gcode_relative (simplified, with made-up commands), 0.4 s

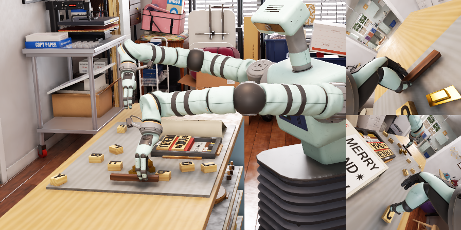R 580 -361 120, -1 0 -100, 43 90 0, 54, tips 13 6 105, 18 72 106, 4 72 105. L 678 149 39, 0 0 -100, -51 -86 0, 11, tips 13 -27 105, 18 -51 105, 4 -51 105. Base. Camera 1063 1618 617, -30 -92 -26, -95 32 -3

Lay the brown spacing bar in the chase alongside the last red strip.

T1 G91 G1 X0.0 Y0.0 Z0.0 A0.0 B0.0 C0.0 S53.5
T2 G91 G1 X-65.2 Y-48.3 Z27.0 A0.0 B0.4 C-22.4 S0.0
